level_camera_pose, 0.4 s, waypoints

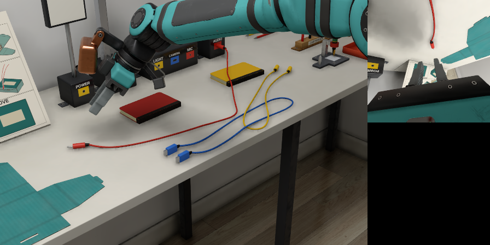R -218 503 1012, -64 77 -9, 14 0 -99, 27. Camera 600, -2 48 88, 100 3 0
R446626503436577491514500401027

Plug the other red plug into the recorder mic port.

R442631498437577488518500402027
